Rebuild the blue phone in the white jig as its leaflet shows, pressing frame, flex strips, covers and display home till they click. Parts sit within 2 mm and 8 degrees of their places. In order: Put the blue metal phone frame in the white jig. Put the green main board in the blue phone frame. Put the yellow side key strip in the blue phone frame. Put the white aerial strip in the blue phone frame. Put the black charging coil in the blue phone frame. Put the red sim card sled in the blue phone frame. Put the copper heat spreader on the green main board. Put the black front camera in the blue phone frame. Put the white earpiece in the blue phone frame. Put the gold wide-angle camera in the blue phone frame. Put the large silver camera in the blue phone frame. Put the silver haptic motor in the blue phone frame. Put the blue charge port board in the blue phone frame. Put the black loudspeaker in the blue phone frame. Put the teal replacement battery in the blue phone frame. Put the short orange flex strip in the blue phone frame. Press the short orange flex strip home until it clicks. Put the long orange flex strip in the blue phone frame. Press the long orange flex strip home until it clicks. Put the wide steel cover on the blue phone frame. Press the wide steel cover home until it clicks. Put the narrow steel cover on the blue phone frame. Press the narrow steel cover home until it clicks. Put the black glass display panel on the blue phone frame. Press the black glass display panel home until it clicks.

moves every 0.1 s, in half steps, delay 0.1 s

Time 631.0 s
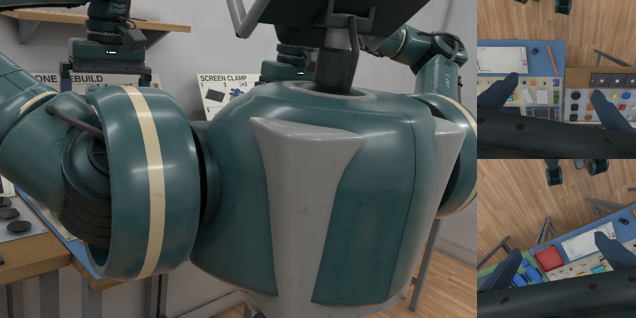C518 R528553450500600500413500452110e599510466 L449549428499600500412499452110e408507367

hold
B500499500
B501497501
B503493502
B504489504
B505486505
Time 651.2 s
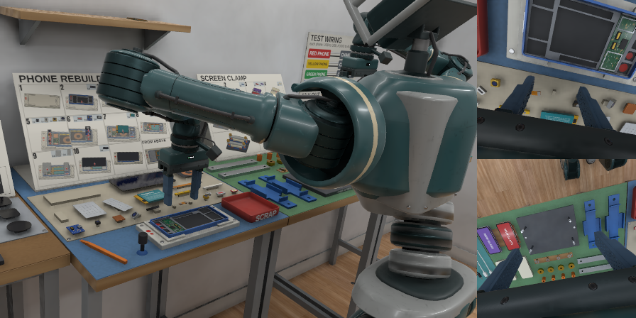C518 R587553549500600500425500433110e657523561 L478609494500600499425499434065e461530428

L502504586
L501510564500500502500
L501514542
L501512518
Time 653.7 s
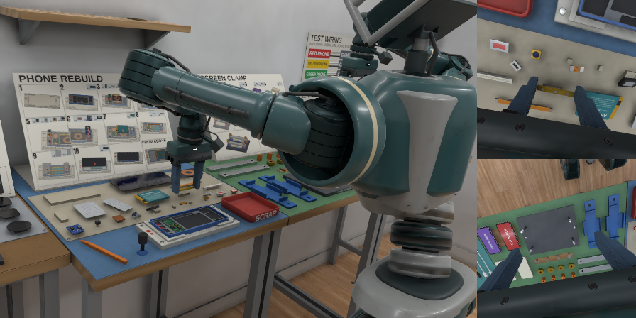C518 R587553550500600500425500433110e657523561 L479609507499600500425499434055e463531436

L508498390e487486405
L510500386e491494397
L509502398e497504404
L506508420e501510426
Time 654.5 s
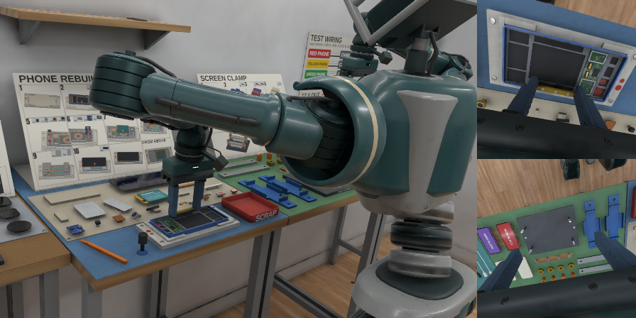C518 R587553549500600500425500433110e657523561 L481611476499600499425498434055e461531408

hold
hold
L500506500
L500510500
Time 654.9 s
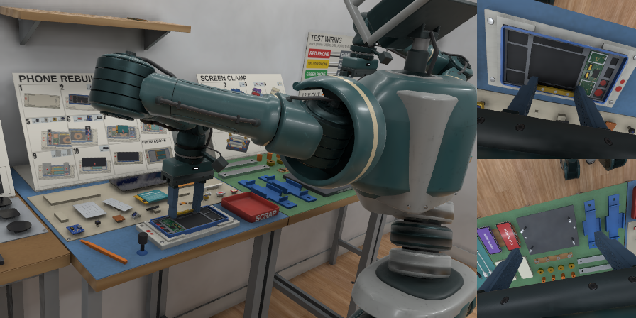C518 R587553549500600500425500433110e657523561 L481611476499600498425498434055e461531409

hold
hold
hold
L500500500500500500504
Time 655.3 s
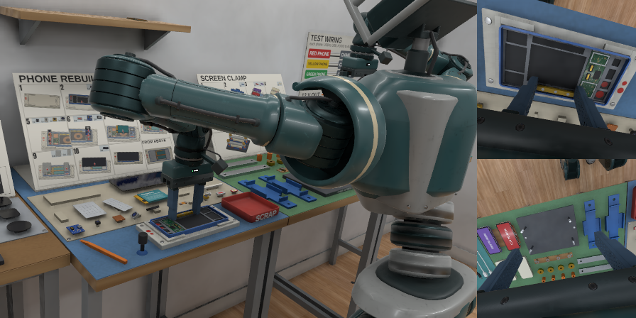C518 R587553549500600500425500433110e657523561 L481612476499600498425498434055e461532409

hold
hold
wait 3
L500490500
L500482504500500500516
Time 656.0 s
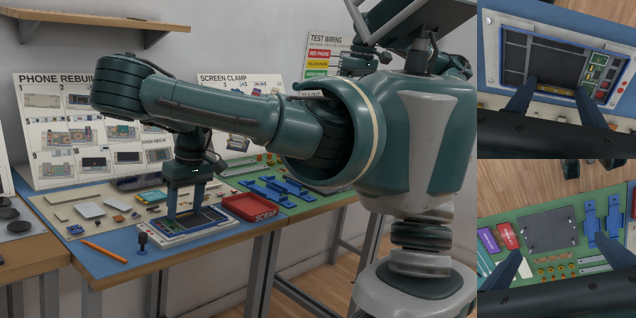C518 R587553549500600500425500433110e657523561 L481612476499600498425498434059e461531409

L504482522
L511490547
L519496576
L523500594
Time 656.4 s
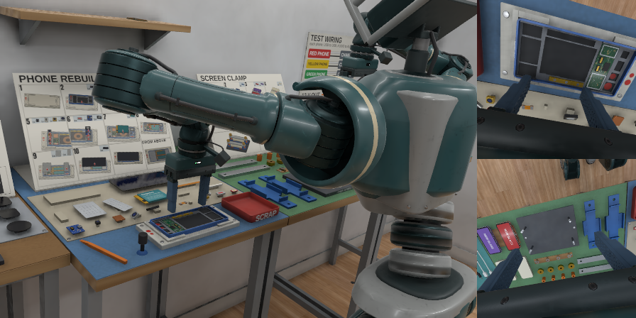C518 R587553549500600500425500433110e657523561 L483609485499600498425498434075e460530419

L527500604e512496609
L526500608e520496608
L526500608e527500602
L526500608502500500500e533508599
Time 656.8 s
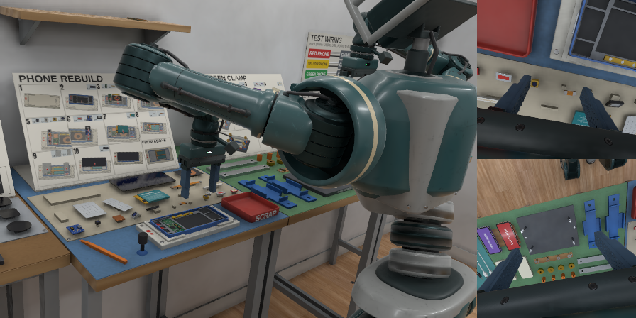C518 R587553549500600500425500433110e657523561 L489609507499600498425498434075e465529442

L524500606e537510591
L523502598
L517510575502500500500
L510518549
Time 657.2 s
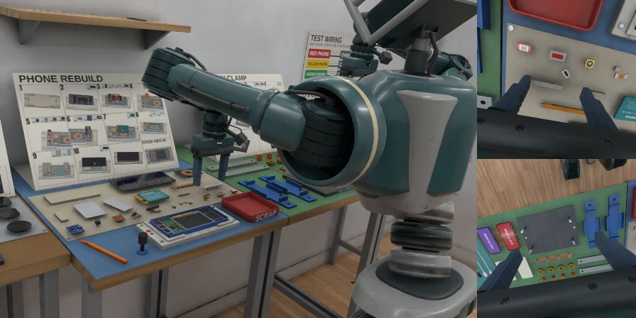C518 R587553550500600500425500433110e657523561 L494610527499600498425498434075e473533460

L504514522
hold
L498500500
hold
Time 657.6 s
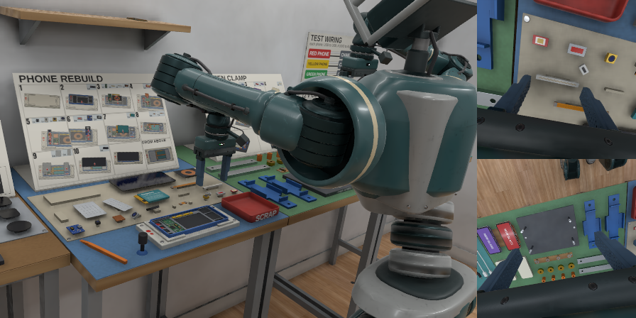C518 R587553549500600500426500433110e657523561 L494612530499600499425498434075e474534462

hold
hold
L500508500
L500514502
L500512502
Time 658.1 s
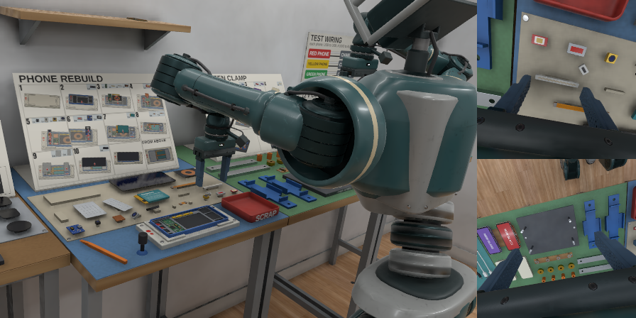C518 R587553549500600500425500433110e657523561 L494613530499600499425498434075e474535462

L500504500
hold
hold
L500500500500500500488
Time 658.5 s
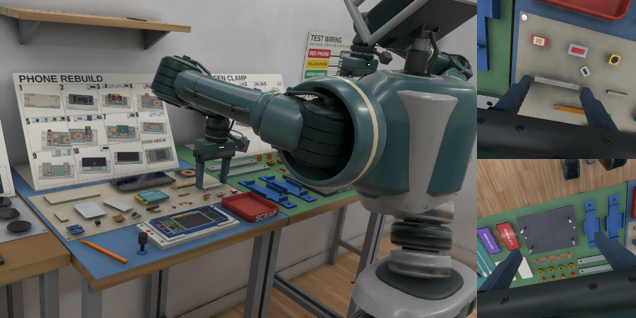C518 R587553549500600500425500433110e657523561 L494614530499600499425498434075e474535462

hold
hold
hold
L500498500
L500490500500500500497
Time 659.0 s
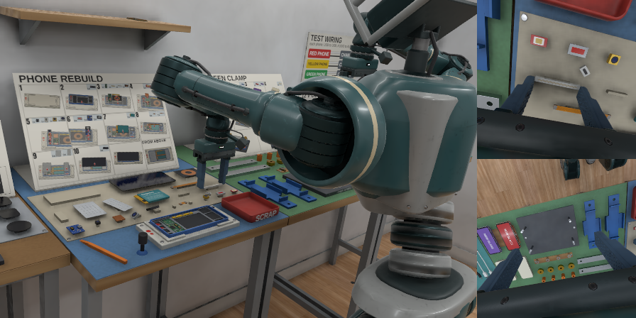C518 R587553549500600500425500433110e657523561 L494614530499600499425498434065e474535462

L500482498
L499476484
L499478464
L497484436
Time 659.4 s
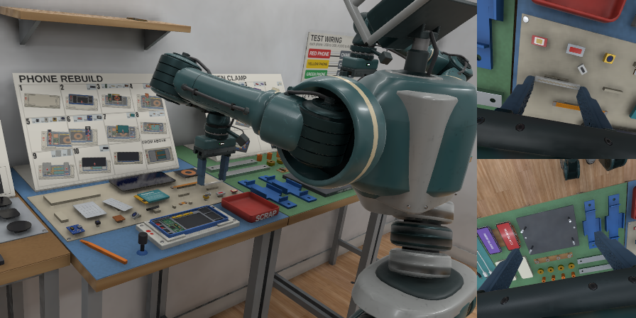C518 R587553550500600500425500433110e657523561 L494610528499600499425498434065e472532459

L494494413
L495500401
L495500397
L495500397e474488416
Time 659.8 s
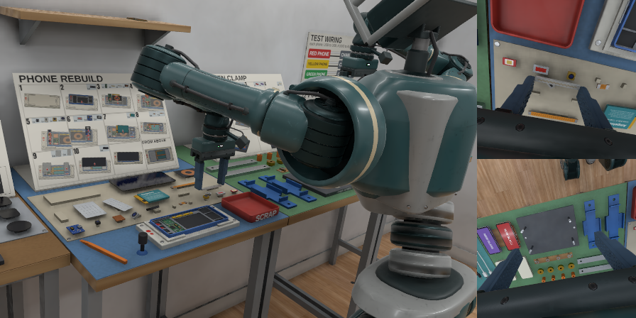C518 R587553549500600500426500433110e657523561 L493609510498600500425499434065e465529443

L495500397e478490412
L495500397e483492407
L495500397
L495500399
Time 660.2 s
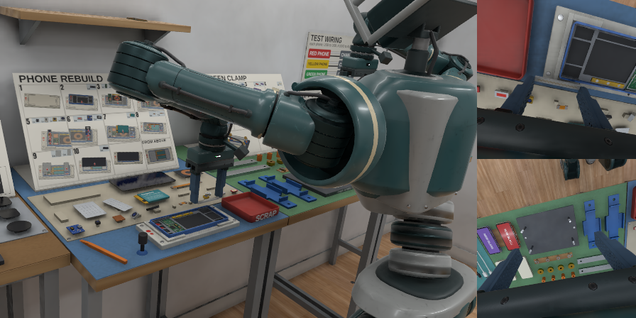C518 R587553549500600500425500433110e657523561 L492609488498600500425499434065e461528423

L495502405
L496506423
L498510446
L500514472
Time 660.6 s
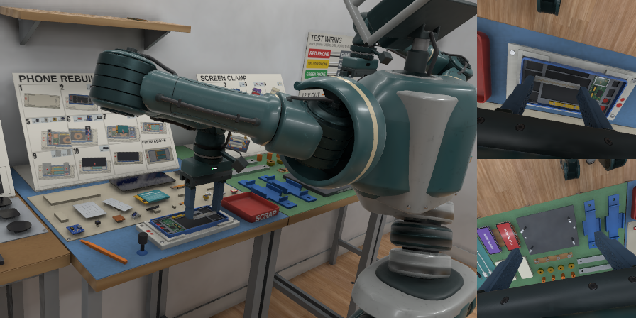C518 R587553549500600500426500433110e657523561 L491609470498600500425499434065e461531405

L499514490498500500500
hold
L500504500
hold
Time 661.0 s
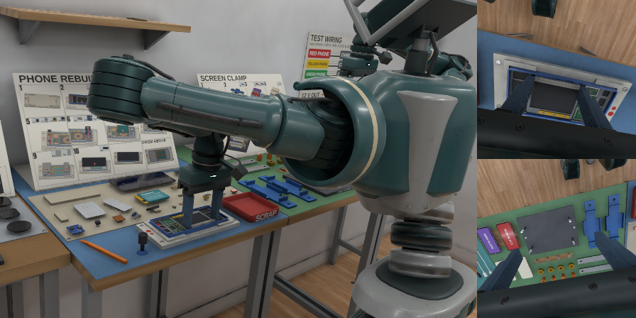C518 R587553550500600500425500433110e657523561 L491612468499600499425498434065e461532405

hold
L500502502
L500504502500498500500
hold
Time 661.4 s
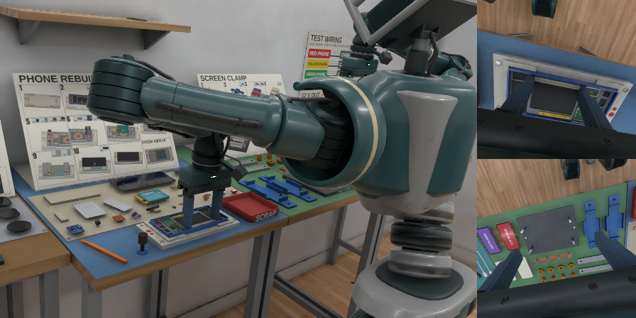C518 R587553549500600500425500433110e657523561 L491612468499600499426498433065e461532405

hold
hold
L500500500500500500504
hold
hold
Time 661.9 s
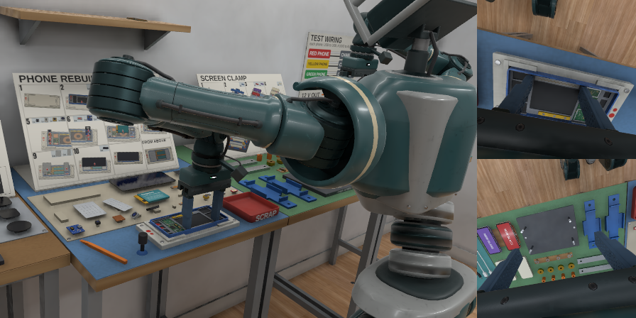C518 R587553549500600500425500433110e657523561 L491612468499600499426498433069e461532405

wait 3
L500490500
L500482504500500500513
L496482526
L490490553e496482554
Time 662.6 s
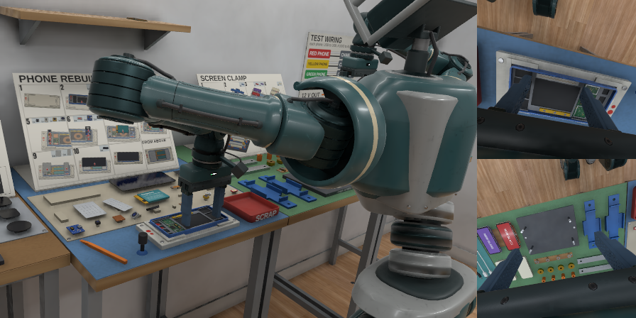C518 R587553549500600500426500433110e657523561 L491610470499600499426498433082e461531406

L484498583e496480582
L480500603
L480500615
L479500617502502500500
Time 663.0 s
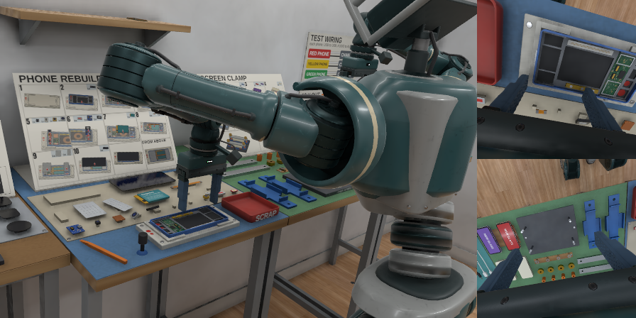C518 R587553549500600500425500433110e657523561 L487609490499600498426498433082e461528426

L479500617
L479500617
L479500617e531510597
L477502617
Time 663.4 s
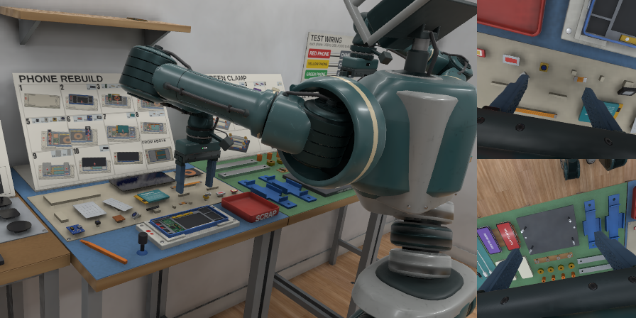C518 R587553549500600500425500433110e657523561 L483609515499600498425498434082e466531446

L477500617502502502500
L478500615
L478502609
L479504599
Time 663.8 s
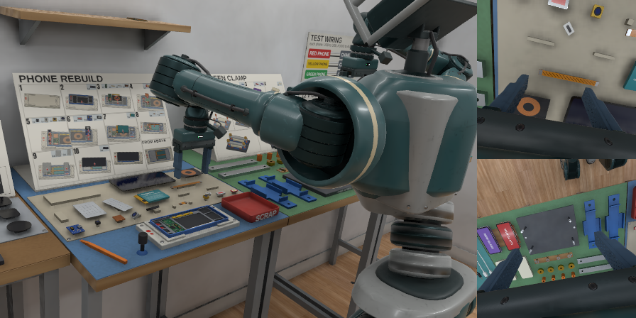C518 R587553549500600500425500433110e657523561 L479609539499600499425499434082e477537466

L482510581
L488520559
L492522533502502502500
hold
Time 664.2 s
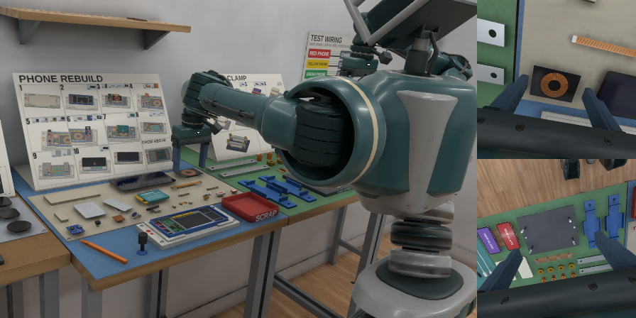C518 R587553550500600500425500433110e657523561 L477612552500600499424499435082e490544479

hold
hold
hold
hold
L500508500
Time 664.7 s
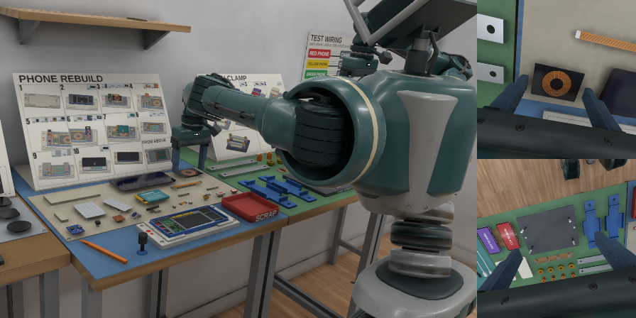C518 R587553549500600500425500433110e657523561 L477613552499600499424499435082e490545479

L502514498
L502512498
hold
hold
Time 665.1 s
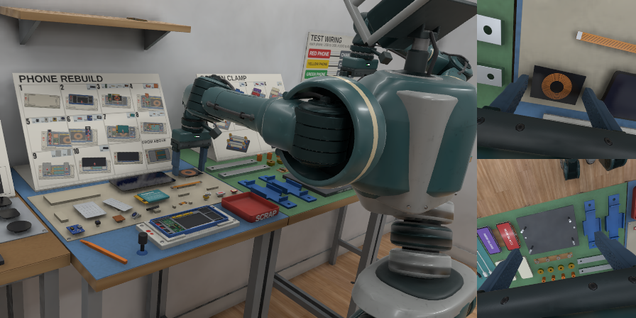C518 R587553549500600500425500433110e657523561 L477614552499600499424499435082e490546479

hold
L500500500500500500488
hold
hold
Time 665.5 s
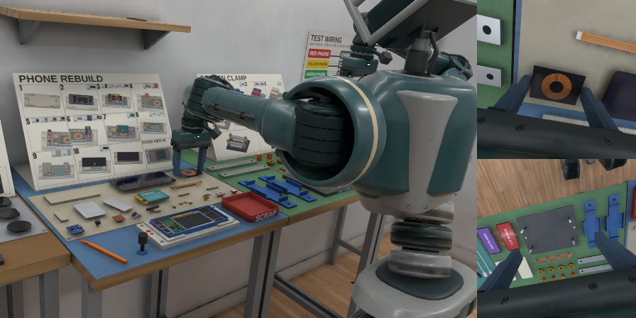C518 R587553549500600500425500433110e657523561 L477614552499600499424499435072e490546479

hold
L500496500
L500486500500500500497
L501476490
L504472472
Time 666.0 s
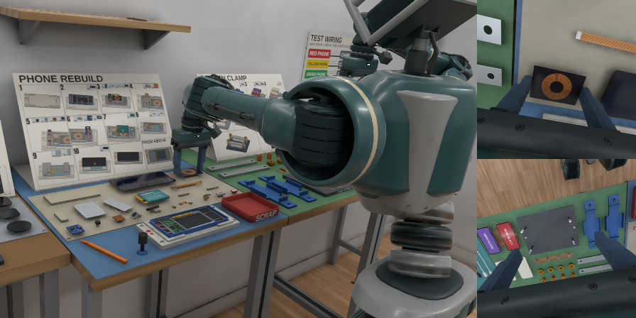C518 R587553550500600500425500433110e657523561 L477613551499600499424499435072e489544478

L506478446
L510488422
L513496405498498498500e434460417
L514500395
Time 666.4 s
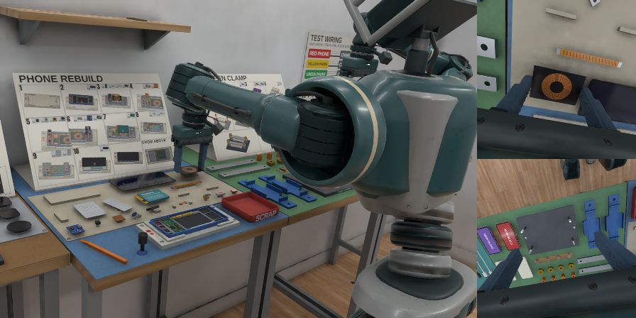C518 R587553549500600500425500433110e657523561 L478609539498600500424499435072e475536464

L514500389
L514502389
L514500389
L514500389
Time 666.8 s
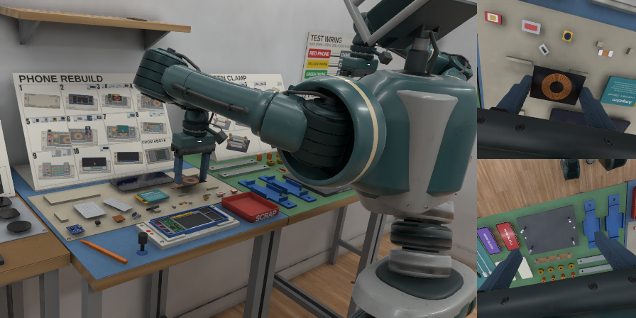C518 R587553549500600500425500433110e657523561 L481609516499600500425499434072e465530444

L514500389
L514502389e483490408
L514502389498498500500e489492407
L514500391e493498401
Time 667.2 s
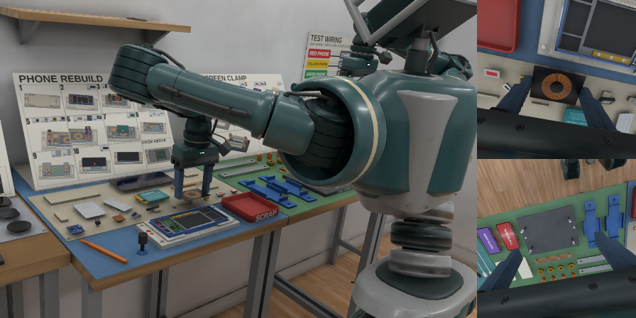C518 R587553549500600500425500433110e657523561 L484609493498600500425499434072e461528424

L511502401e499506408
L508510422
L506516448
L504516474
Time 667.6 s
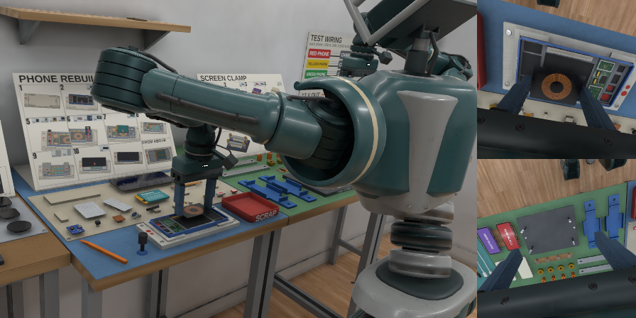C518 R587553549500600500425500433110e657523561 L486610474498600500425498434072e461530408

L501510492
L498506500
hold
hold
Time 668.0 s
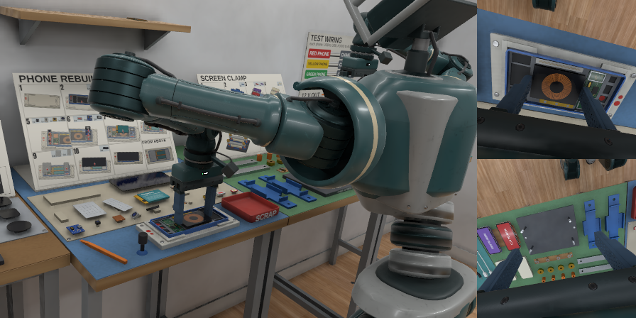C518 R587553549500600500425500433110e657523561 L486612472498600499425498434072e461531408

hold
L502500500
hold
L502500500
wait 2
L500500500500500500504
hold
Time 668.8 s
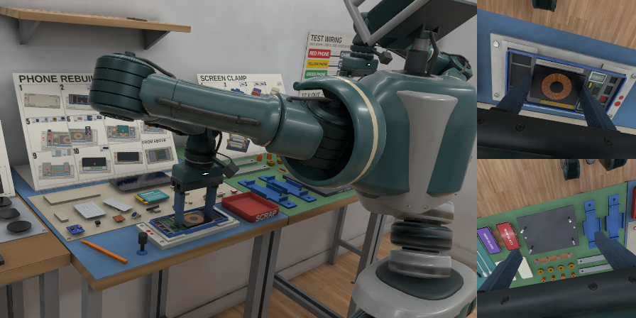C518 R587553549500600500425500433110e657523561 L487612472498600499425498434075e461531408

hold
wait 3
L500490500
L502482504500500500460
L510482523500500500460
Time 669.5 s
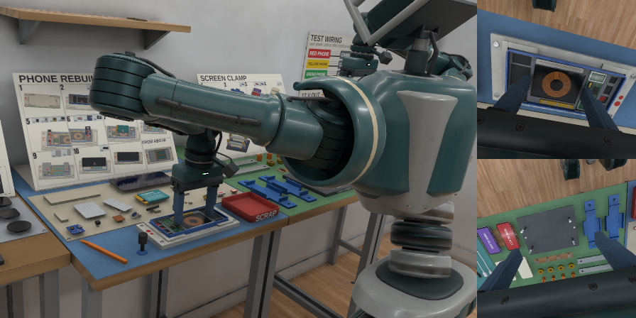C518 R587553549500600500425500433110e657523561 L487611472498600499425498434076e461530408

L521490548500500500460
L531498574500500500462
L539500593e506486613
L545500602e515486619
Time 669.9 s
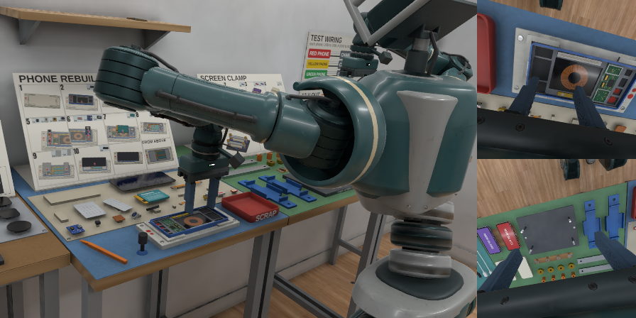C518 R587553549500600500425500433110e657523561 L492609484498600499425498434044e461528425

L547500604
L547500604
L544500606
L545500604
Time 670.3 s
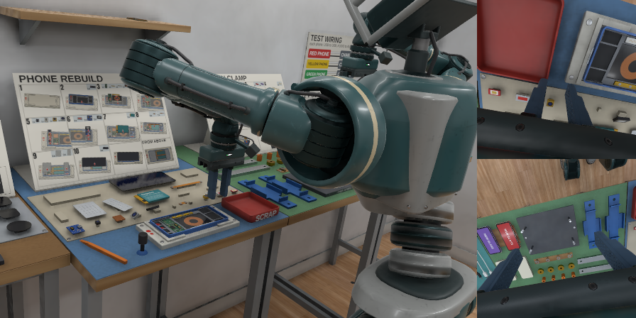C518 R587553549501600500425500433110e657523561 L501609506498600499425498434028e468529449

L541504595
L531514572
L519522547502498498500
L506516523
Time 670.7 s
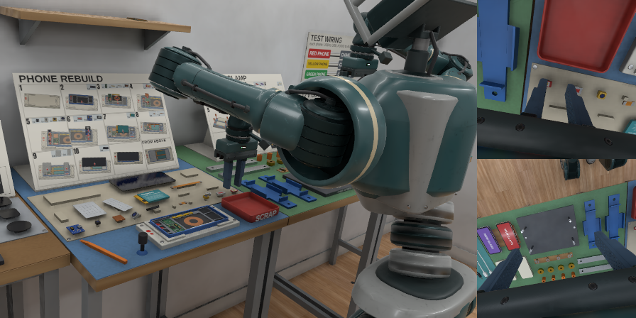C518 R587553550500600500425500433110e657523561 L509611524498600498425498433028e475533464

L501506508
hold
hold
L498508498500502500500
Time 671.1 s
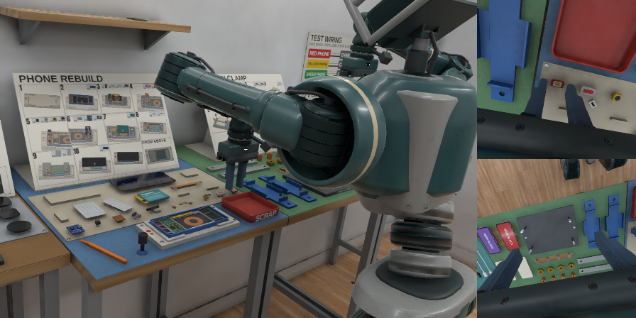C518 R587553549500600500425500433110e657523561 L510612526499600499426499433028e476533464

L498514498e502500502
L500512498500502502500
hold
R500500500
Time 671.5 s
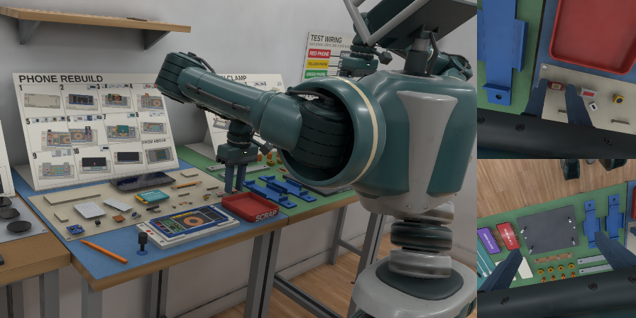C518 R587553549500600500425500433110e657523561 L510614526498600499425498434028e476533465

hold
L498500500500500498489
hold
L500500500500500500500
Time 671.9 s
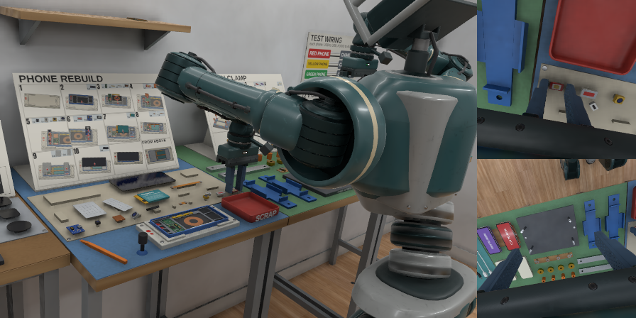C518 R587553549500600500425500433110e657523561 L510614526499600499425499434020e476534464

L502500500500500500497
L502498500
L500490500
L498482498
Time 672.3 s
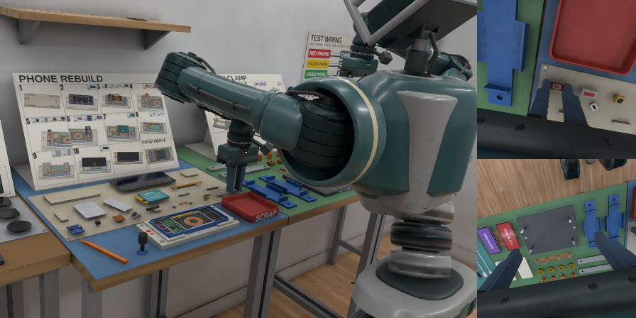C518 R587553549500600500425500433110e657523561 L510614526499600499425499434019e476533464

L491476481
L481474459
L469484430
L459494407
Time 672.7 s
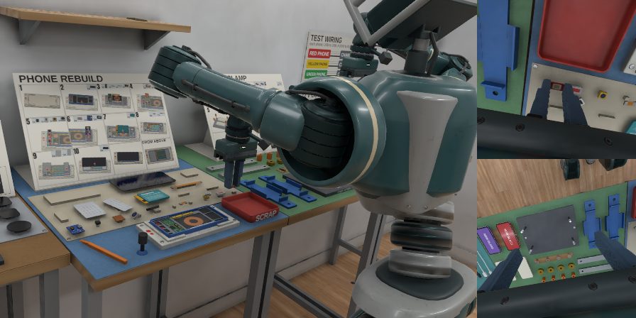C518 R587553550500600500425500433110e657523561 L506609517499600500425499434019e471530456

L456500394498500500500
L454500392e463488397
L454500392e470492392
L454500392498502500500e476498384
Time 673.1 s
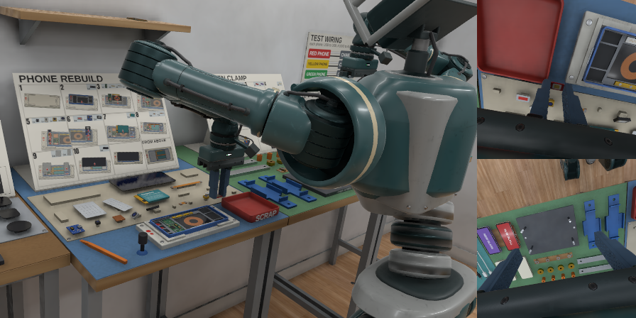C518 R587553550500600500425500433110e657523561 L497609495499600499425499434019e463528434

L454502392e485504379
L454500394e495512375
L454500394500500502500e506516368
L455502396e516530363
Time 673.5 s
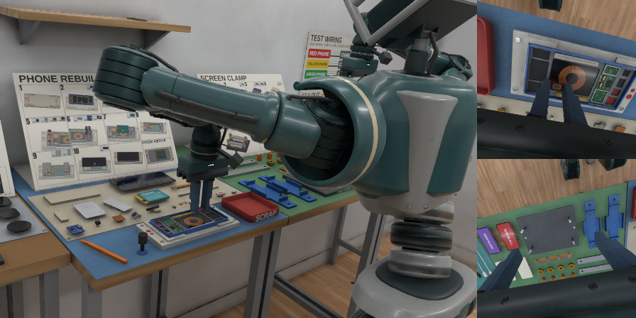C518 R587553550500600500425500433110e657523561 L487609472499600499424498434019e461530407

L464504415e522538385
L472508438e522534417
L484508467
L493508489
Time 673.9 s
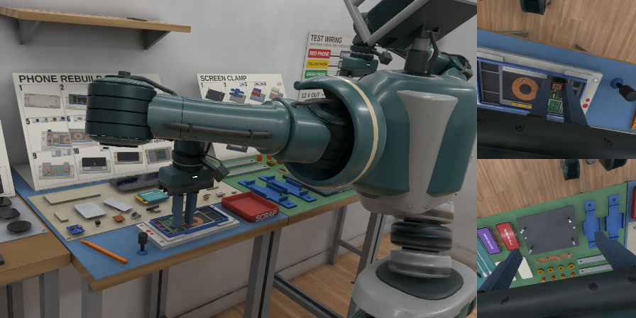C518 R587553549500600500425500433110e657523561 L481610459499600499424499434019e466536388

L498506498
hold
hold
L500504500
L500508502
